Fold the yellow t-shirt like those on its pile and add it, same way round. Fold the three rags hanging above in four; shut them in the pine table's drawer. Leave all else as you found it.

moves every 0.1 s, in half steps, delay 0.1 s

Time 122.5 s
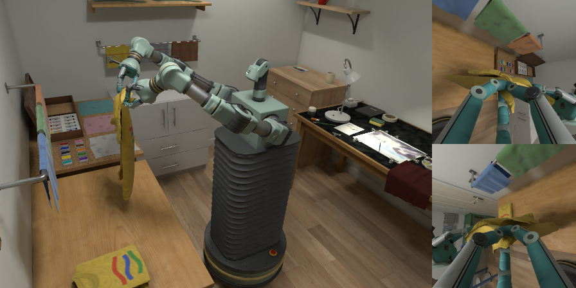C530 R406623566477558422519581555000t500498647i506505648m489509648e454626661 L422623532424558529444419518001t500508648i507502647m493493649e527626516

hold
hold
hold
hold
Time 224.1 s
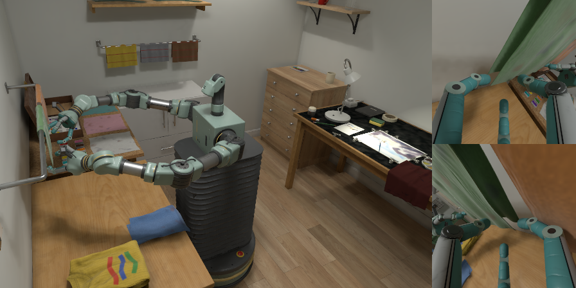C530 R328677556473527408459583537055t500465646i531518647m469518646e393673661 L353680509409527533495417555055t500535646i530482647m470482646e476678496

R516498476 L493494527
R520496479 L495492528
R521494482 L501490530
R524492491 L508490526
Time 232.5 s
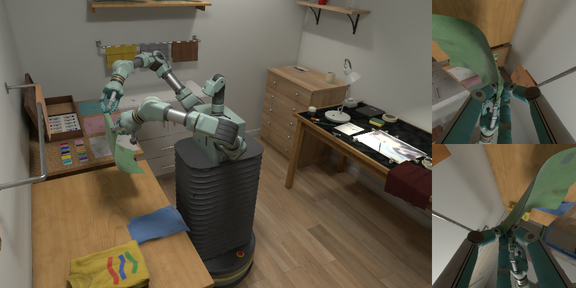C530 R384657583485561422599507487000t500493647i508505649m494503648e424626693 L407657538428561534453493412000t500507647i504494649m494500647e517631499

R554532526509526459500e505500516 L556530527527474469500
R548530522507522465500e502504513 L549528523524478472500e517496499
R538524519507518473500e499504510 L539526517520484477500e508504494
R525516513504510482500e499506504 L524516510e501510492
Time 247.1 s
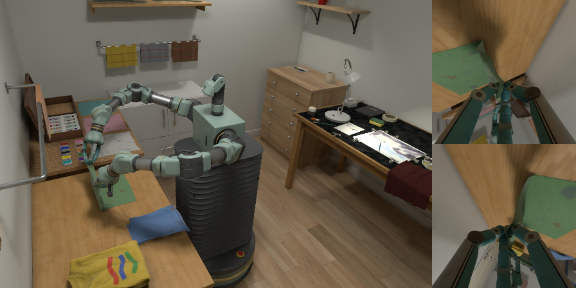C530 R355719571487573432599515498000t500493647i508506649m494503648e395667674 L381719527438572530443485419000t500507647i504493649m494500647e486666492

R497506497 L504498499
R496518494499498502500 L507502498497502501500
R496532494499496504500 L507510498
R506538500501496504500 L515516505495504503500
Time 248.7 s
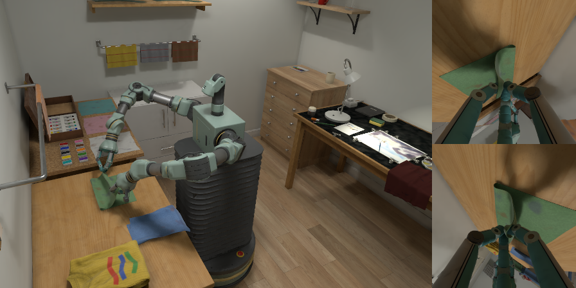C530 R370737579485572432597525506000t500493647i508506649m494503648e396669683 L397735536437572528438475426000t500507647i504493649m494500647e493666489

R535534522504496508500e498524514 L537540523493504502500
R533534521504498508500e496534518 L537542523493502502500
R533536521502498507500e496538518 L537542521493502502500
R533532521501498509500 L539540521493502502500
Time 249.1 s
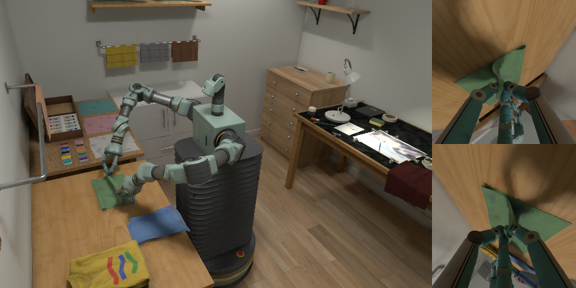C530 R375743582484573433595529508000t500493647i508506649m494503648e396672686 L402742539436573526437471428000t500507647i504493649m494500647e493670487

R537530523501496509500 L541534522491504503500
R537522523501496509500 L539526521
R533514521502496507500 L535516520493504502500
R525506514 L525508513495504503500
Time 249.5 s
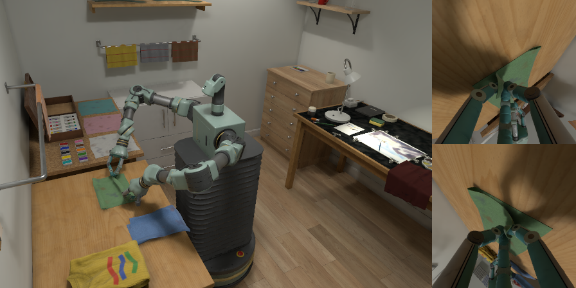C530 R380747585482572433594533511000t500493647i508506649m494503648e396677689 L408747542436573525436467431000t500507647i504493649m494500647e495676486

R515502511 L516502508
L509500503
R503498503502500501500
hold
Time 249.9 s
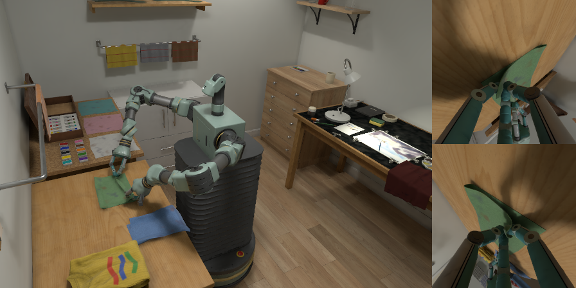C530 R382748586482572433593534512000t500493647i508506649m494503648e396678691 L410748543436572525435466432000t500507647i504493649m494500647e495677485

hold
R503498503
R508496507 L506496500
R515496511 L510496501
R520494515 L511496504
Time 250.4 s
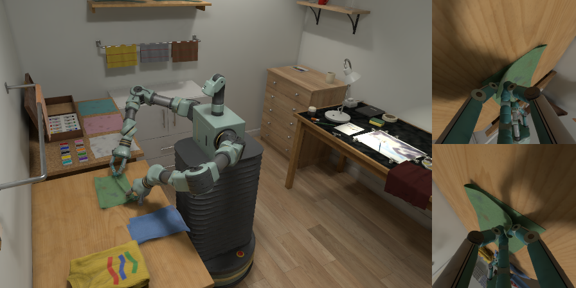C530 R382748586482572433593534512000t500493647i508506649m494503648e396678691 L410748543436572525435466432000t500507647i504493649m494500647e495677485

R522494516 L513496504
R517494512
hold
hold
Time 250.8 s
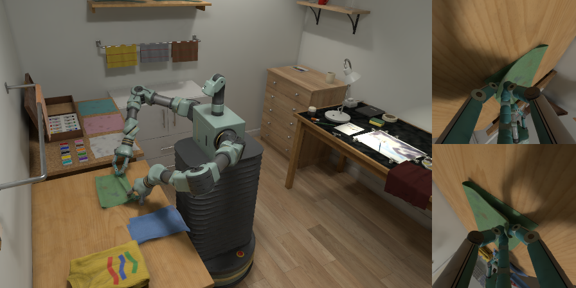C530 R385747588482573434593534512000t500493647i508506649m494503648e396678693 L411748544436572525435466432000t500507647i504493649m494500647e496677485

hold
hold
R501494503t500525483i467480471m530484473 L504494499t500474483i469523470m532515473
R501492503t500513490i479487483m518491485 Lt500487490i482515483m519507485e497488503
Rt500495498i499499495m499502496 L504492499t500505497i503503494m499496496
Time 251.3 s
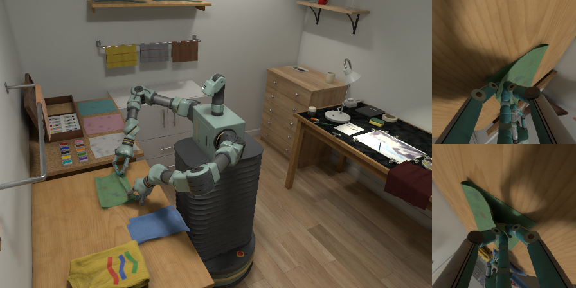C530 R385747588482573434593534512000t500493647i508506649m493503647e397678693 L411747544436572525435466432000t500507647i504493649m493500647e496677485

R501490503t500486500i510504498m489508500 L504492499t500513500i514497498m489490500
R503490503t500484501i511505499m487509501 L504490501t500514501i515496499m487488501
R506490502t500489501 L503490503t500510501i513495501m488490502
R508490503t500497500i504503500m495503500 L505490504t500503500i505497501m495496501
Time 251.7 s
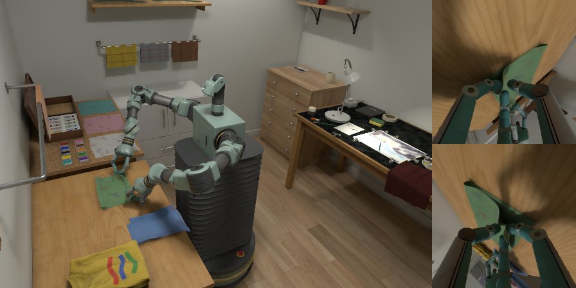C530 R385746588482573434593534512022t500480646i516509646m484509646e397677693 L411747544436573525435466432022t500520647i516491646m484491646e496675485

R508492503i501501500m499500500 L507492504i501499500m499500500
R509492505e501494498 L511492504t500499500i499500500m501501500
R512496508e501494503 L516494503
R516498514 L520496502
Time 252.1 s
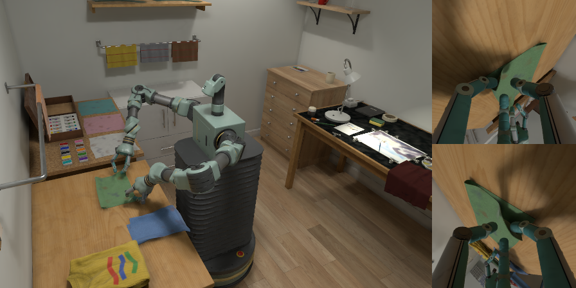C530 R386745589482573434593534512027t500478646i518511646m481511646e397677694 L412746544436573525435466432027t500521647i519489647m481489646e497675485

R519500519 L526500504
R522498524 L532500504
R525498527 L537498504
R525496532 L540498500
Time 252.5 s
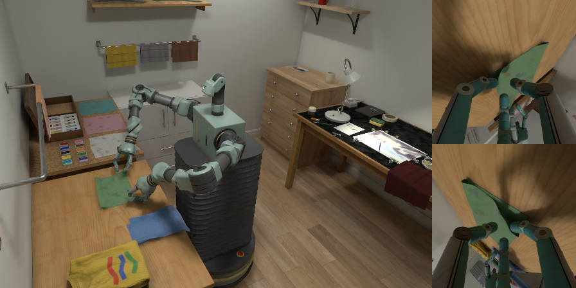C530 R389746592482573434593534512027t500478646i518511646m481510646e398677697 L416746545436572525435466432027t500521647i518489646m481489646e500676483

R524496535 L543496497e537518485
R521488539 L544490495e541514484
R519480538 L542480493
R516466535 L539464492
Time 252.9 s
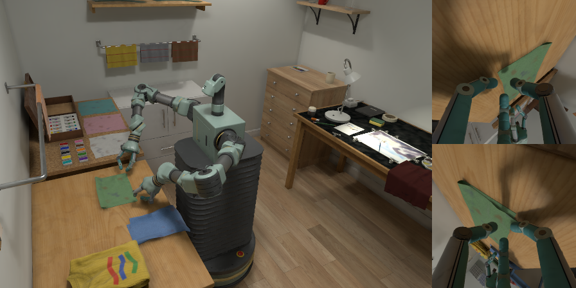C530 R392745597482573434593534512027t500478646i518511646m481510646e401677703 L423745544436573525435466432026t500521647i518489646m481489646e506678481

R515454530e521468532 L532452492
R511442525e521458526 L525440494
R509434518 L520434496
R506436513 L513436498
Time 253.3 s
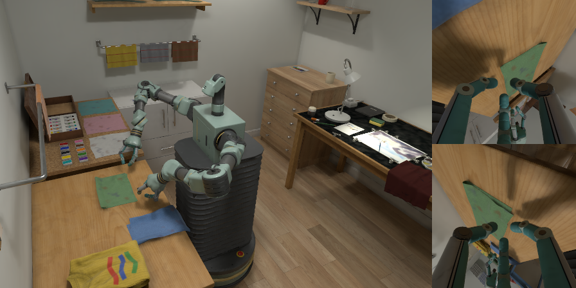C530 R394738602482573434593534512027t500478646i518511646m481510646e404672708 L427738543436572525435466432026t500521647i518489646m481489646e512673480

R504444508 L509446499
R503462505 L506464500
hold
L502490501
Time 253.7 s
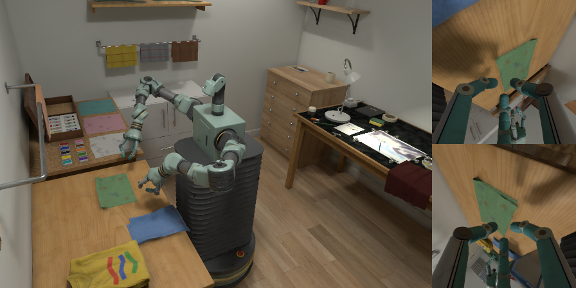C530 R394730603482573434593534512027t500478646i518511646m481510646e406668710 L429730543436573525435466432026t500521647i518489646m481489646e515669481

hold
hold
hold
hold
hold
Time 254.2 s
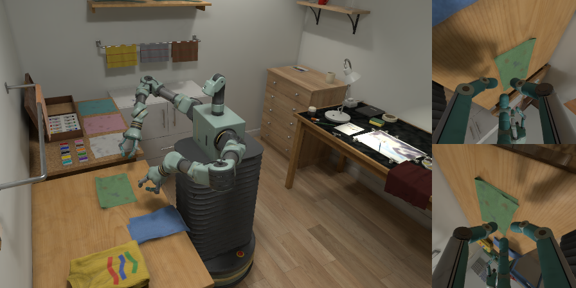C530 R394730603482573434593534512027t500478646i518511646m481510646e406668710 L429730542436573525435466432026t500521647i518489646m481489646e515668481

hold
L502500501
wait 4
R503496492504500499500t500491500i508504500m492505500 L499490496495502503500t500509500i507496500m493496500
R500494481509500499500t500483500i515509500m485509500 L496482488492506506500t500514500i513493500m488493500
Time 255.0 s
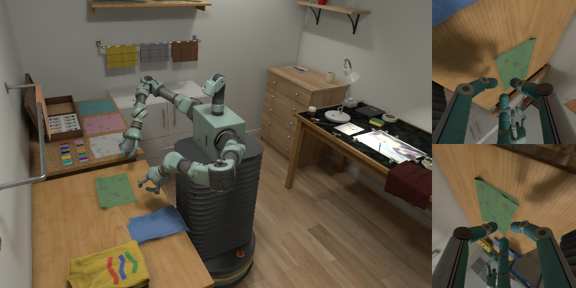C530 R394730603482573434593534512027t500478646i519511646m481511646e406668710 L429730542436573525435466432027t500521647i518489646m481489646e515668481

R496492467515498499500t500476500i521512500m479512500 L492472479484510511500e511478504
R494492456522498497500t500475500i523513500m477513500 L489464471480514517500i507496500
R494490448527498496500t500474500i524514500m476514500e477438398 L485458468474518521500
R493490445528498497500t500473500i524514500m476514500e481438391 L486456466472520520500t500501500
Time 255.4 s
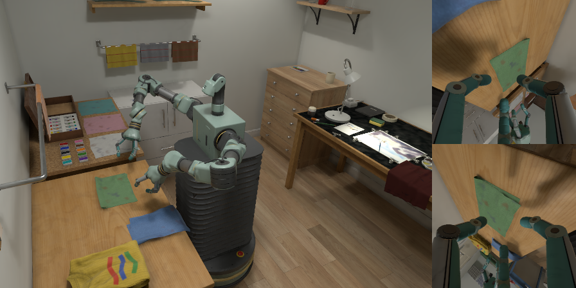C530 R393729598483578440594531515082t500450647i542524647m458524647e403661699 L427726539433570522434456439054t500535647i530483647m470483647e518665481

R495492444529498495500t500482500i517510500e486442388 L487456464472520522500
R495492446529498495500t500490499 L487456464472520522500
R495492446529498495500 L485456463472520522500
R495494446529498495500t500499500 L485458461472520522500e527506496
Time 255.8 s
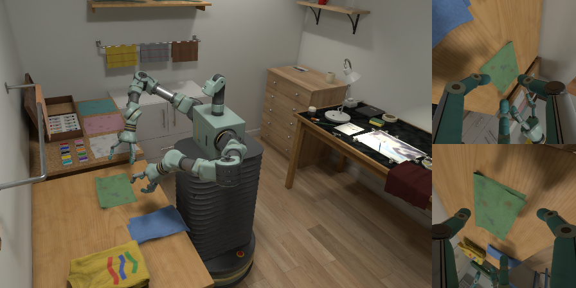C530 R392729590486587453594526521128t500427647i562536647m438536647e401653682 L424719533427565520434440454055t500535647i531482647m470483647e523663481

R494496448528496497500 L485460461470522522500e527510494
R495498450527496496500 L487462462469522524500e527512494
R495502450524494497500m499501500 L489466463469522524500e525512495
R495506452520492496500 L490466465469522524500e525518494
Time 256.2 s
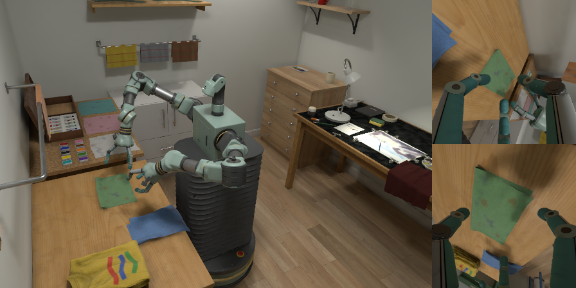C530 R391728582489594467594520526129t500427647i563536647m438536647e401649666 L421713527422559519438427473055t500535647i531482647m470483647e527664480

R495514452518490496500 L490468465469520524500
R494518454518490496500 L488470465469520524500
R494524454518490496500 L488470465471522524500
R495526456518490497500 L489472463471522524500e520518496
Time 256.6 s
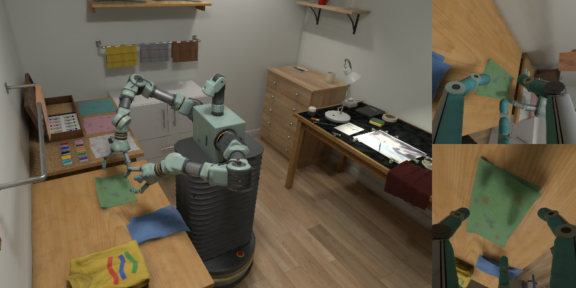C530 R390731574493597477593514533130t500427647i563536647m437537647e401651653 L420709521417552519446416493055t500535647i531482647m470483647e532667480

R495528458518490497500 L491472463469522524500e520516496
R496530461518490497500 L493474464469520524500e518520496
R496530467518490497500 L492474468469522524500e514518496
R497530472518490497500 L491474470469522524500e512518496
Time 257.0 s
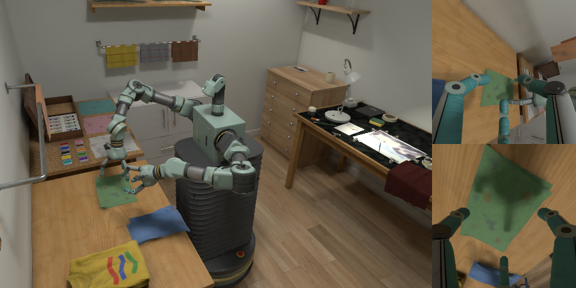C530 R389736567496599487591509539130t500427647i563536647m437537647e402654640 L418705515413545521457410513055t500535647i531482647m470483647e535670479

R498530480516490497500 L489474471469522524500e508518496
R498530487514492496500 L489472471469520524500e503518497
R499532491511494497500 L485470468472520522500e499520496
R499536496 L484466465472520522500
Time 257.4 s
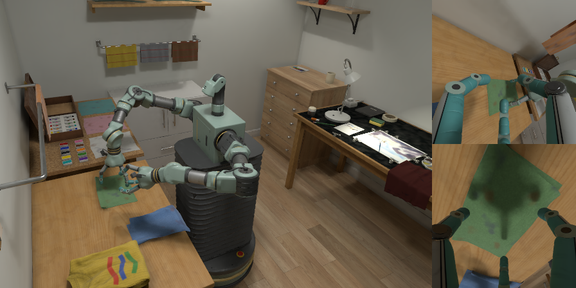C530 R389741564498600496589503545130t500427647i563536647m437537647e404659632 L416701510411537525471410532055t500535647i531482647m470483647e537673478

R501538496504500499500 L482464465471522524500
R501540498504500499500 L483466469469520524500
R500534500 L485470476474518521500
R500524500503500499500 L489476484480514517500
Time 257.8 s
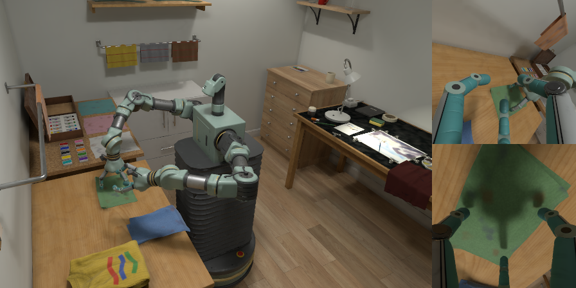C530 R389747563499600499589501545130t500427647i563536647m437537647e403663628 L413696504410531530486413548055t500535647i531482647m470483647e536677478

R501514503 L494484492486510510500
hold
hold
R501498503
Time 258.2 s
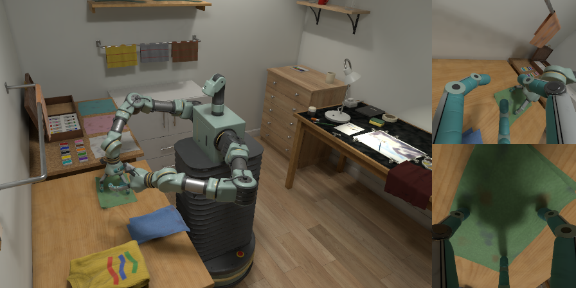C530 R389750563500600500589500545130t500427647i563536647m437537647e403664627 L412694502410528532494416555055t500535647i531482647m470483647e535680477

L501496504499500502500
hold
hold
hold
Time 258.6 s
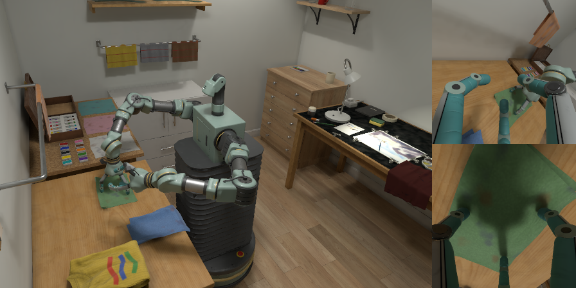C530 R389750563500600500589500545130t500427647i563536647m437537647e403664627 L412693502409527532495417555055t500535647i531482647m470483647e535680477

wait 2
R501498504 L502496507
L499496508
hold
R501496504
hold
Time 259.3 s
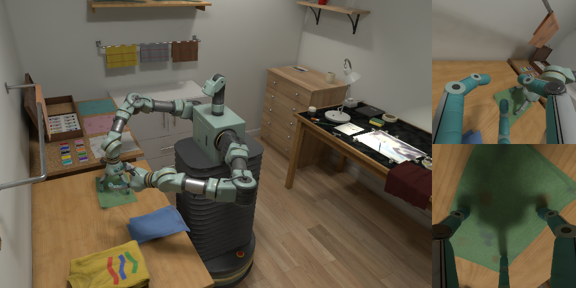C530 R389750563500600500589500545130t500427647i563536647m437537647e403664628 L411693503409527532495417555055t500535647i531482647m470483647e535680477

hold
R501500503
R501506503
R501510503
R501510503
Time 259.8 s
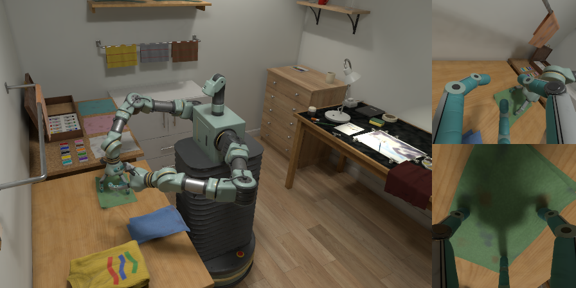C530 R389751563500600500589500545130t500427647i563536647m437537647e403665628 L411693503409527532495417555055t500535647i531482647m470483647e535680477

R501506503
R501504503
hold
hold
hold
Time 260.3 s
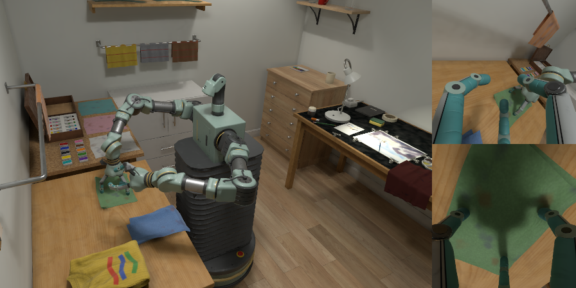C530 R388752563500600500589500545130t500427647i563537646m437537647e403665627 L411693503409527532495417555055t500535647i531482647m470483647e535680477

Rm500499500
hold
Ri501500499
hold
Rm501499499
Rt500501500
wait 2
R501500503500496500500m500499501
R504500501500490500500i500500501
R506502496500478500500
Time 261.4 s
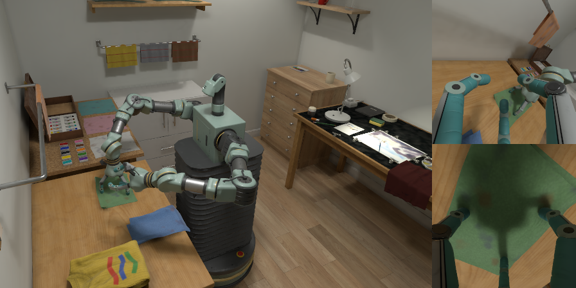C530 R388752563500600500588500547130t500427647i564537646m436536646e403665627 L411693503409527532495417555055t500535647i531482647m470483647e535680477

R509502490500468500500m501499501
R513502487500460500500
R515502488500454500500
R516502489500452500500i499498500
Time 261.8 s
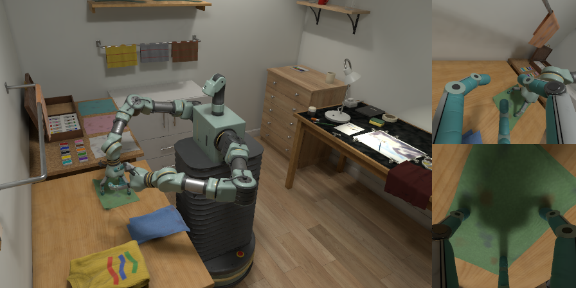C530 R390752561500600500579500562130t500427647i564538647m437535647e404666626 L411693503409527532495417555055t500535647i531482647m470483647e535680477

R516502489500452500500i498498500m500501500
R518502489500452500500m500502500
R518502489500452500500i499498500
R521502488500452500500i499498501
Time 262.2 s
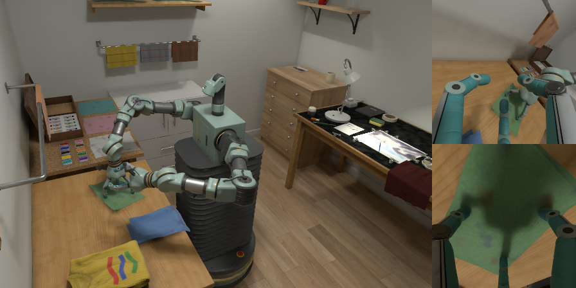C530 R392752559500600500560500580130t500427647i563537646m437536647e404667624 L411693503409527532495417555055t500535647i531482647m470483647e535680477

R521502488500452500500t500500499m500502500
R522502490499452502500
R522502490499452502500
R524502491500452500500i498497501
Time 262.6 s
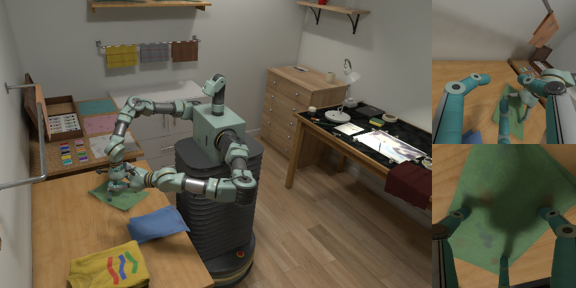C530 R395752557500600500539500592130t500427646i564537647m437537647e405667622 L411693503409527532495417555055t500535647i531482647m470483647e535680477

R526502492500452500500t500500501
R528502492500452500500
R527502494500452500500
R529502495500452500500
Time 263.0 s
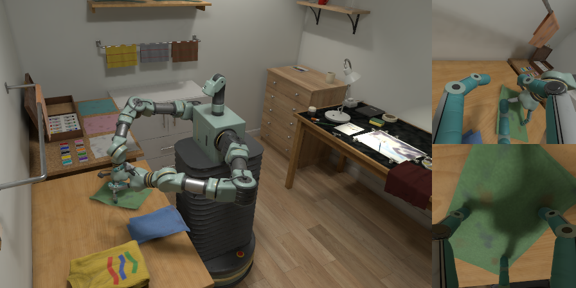C530 R399752555500600500514500599130t500427647i564536647m437537647e406667620 L411693503409527532495417555055t500535647i531482647m470483647e535680477

R529502495500452500500
R531502495500450500500
R533500496500450500500
R535500497500450500500i498498500
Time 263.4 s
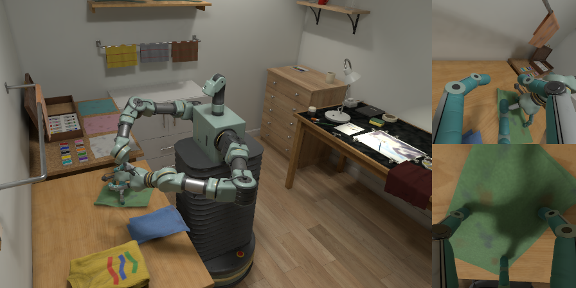C530 R403752554500600500489500599130t500427647i563536647m437537647e407666619 L411693503409527532495417555055t500535647i531482647m470483647e535680477

R535502497500452500500
R535502497500456500500i498499500
R530502497500460500500
R530502504501470498500m500499500
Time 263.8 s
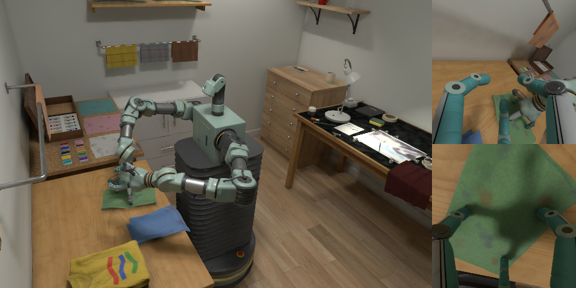C530 R408752553500600500465500594129t500427647i562535647m437537647e408666618 L411693503409527532495417555055t500535647i531482647m470483647e535680477

R532502511
R537502516i500500501
R541502522500496500500
R547502524i499500501
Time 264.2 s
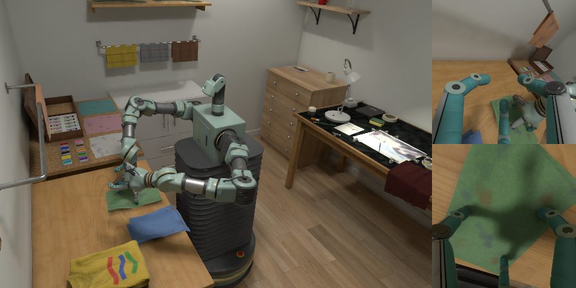C530 R413752554500600500458500591130t500427647i564536647m437536647e408664619 L411693503409527532495417555055t500535647i531482647m470483647e535680477

R548502526m499500500
R545500523
R537502521
R529502516
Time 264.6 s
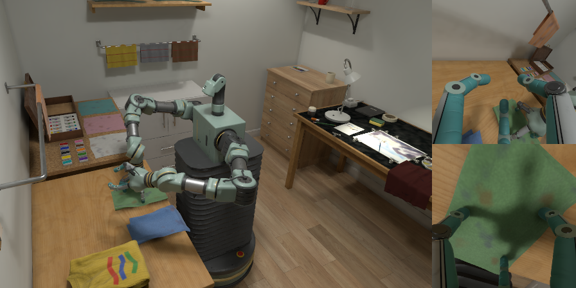C530 R419752557500600500458500591130t500427647i564536647m437537647e408662620 L411693503409527532495417555055t500535647i531482647m470483647e535680477

Rm499500500
Ri498500500
hold
Rt500501500
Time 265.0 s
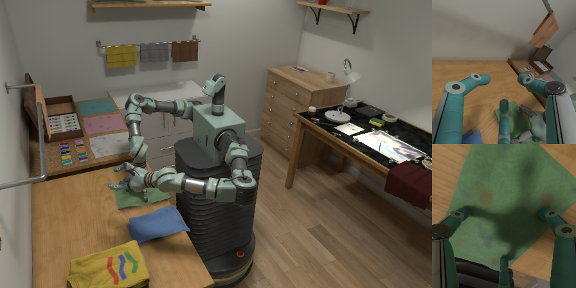C530 R421752558500600500458500591130t500427646i563536646m437537647e408662620 L411693503409527532495417555055t500535647i531482647m470483647e535680477

Ri498499500
hold
R504502506
R510502509
R515502511
R519502513
R517502512m499499500
hold
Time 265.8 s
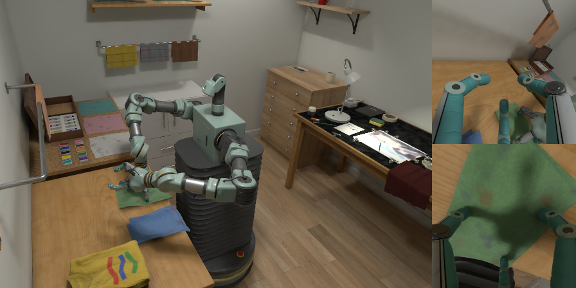C530 R423752559500600500458500591130t500427646i563536646m437537647e408661620 L411693503409527532495417555055t500535647i531482647m470483647e535679477

Ri499500501
hold
hold
R503484505
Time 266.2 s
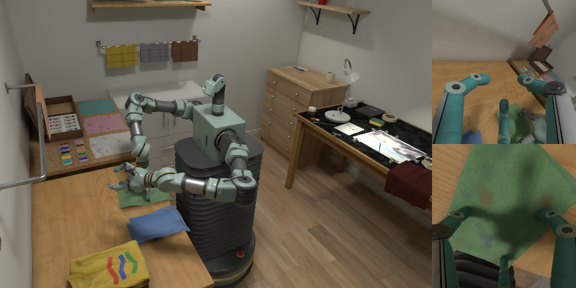C530 R424752559500600500458500591130t500427646i563537647m437536647e408661620 L411693503409527532495417555055t500535647i531482647m470483647e535680477

R503468505
R503452505t500500501
R501446503i501500500m501501500
R501458503t500499500
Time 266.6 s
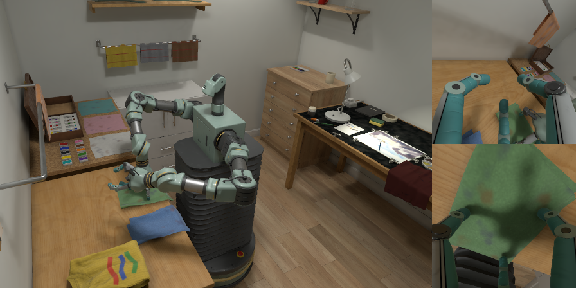C530 R424748560500600501458500591129t500427647i562536647m436536647e409658622 L411693503409527532495417555055t500535647i531482647m470483647e535680477

hold
hold
hold
hold
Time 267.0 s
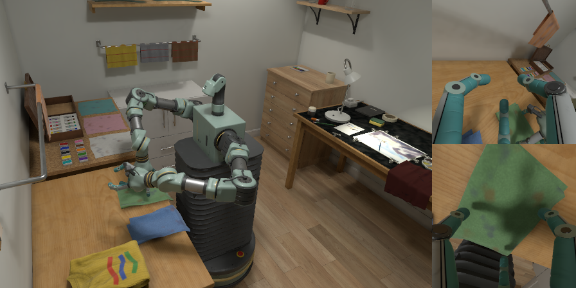C530 R424744559500600501458500591130t500427647i563536647m437537647e409656622 L411693503409527532495417555055t500535647i531482647m470483647e535680477

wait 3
R492484510493502502500t500508500i495497500m506496500
R482470517486502504500t500512500i491495500m510494500 L498496506
R465448529477504507500t500511500i491495500m510494500 L495494509
R453432535470504507500t500507500i491495500m510494500 L490492511
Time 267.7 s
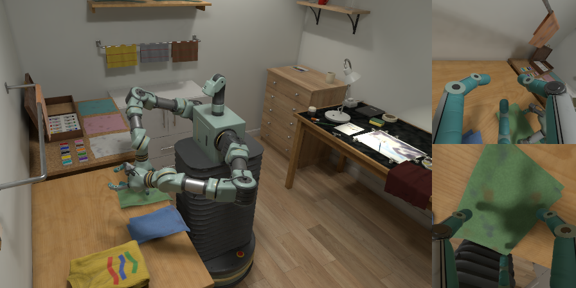C530 R422742561499600497458503591113t500436647i557533647m444532647e408653628 L411693502409527532495416555055t500535647i531482647m470483647e535679477

R441422538466506508500t500504500i491495500m510494500 L487492515
R435420538466506508500t500504500i491495500m510494500 L483492513
R432420534465506510500t500506500i491495500m510494500 L480492515
R432422533463506509500t500508500i491494500m510494500 L480490515
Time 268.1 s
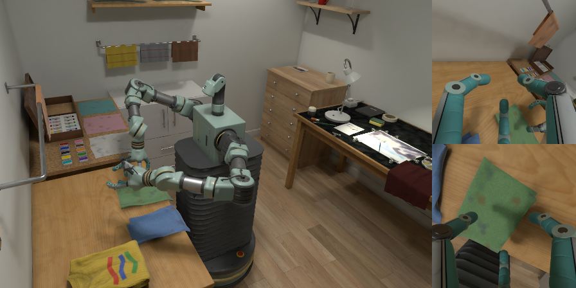C530 R413730565494598479461517590092t500442647i546527647m456526647e404648646 L409693504409527533495417555055t500535647i531482647m470483647e532678477

R431424530461506508500t500508500i490494500m510494500 L478490516
R429424529457506509500t500508500i490494500m509495500 L477488518
R425426528457506509500t500510500i495497500m504497500 L473488518
R424426527457506509500t500512500i495497500m503498500 L472486520
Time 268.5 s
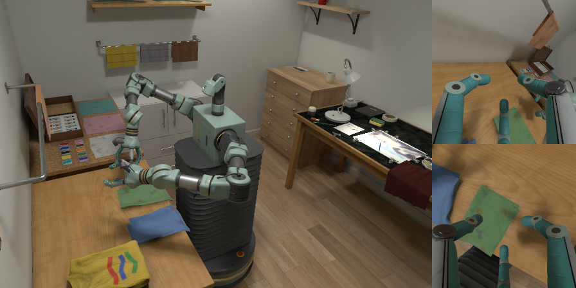C530 R401718569489591459462534586068t500452647i535520647m467519647e401648664 L405692506409527532495416555055t500535647i531482647m470483647e528676478

R422426525457506509500t500502499i495498498m504498499 L470486522
R421428522457506509500t500509498i483491495m515492496 L468486521
R420430518455506508500t500503499i497499499m502499499 L465486522
R418434517455506510500t500511498i491494497m509495497e496542575 L463486522
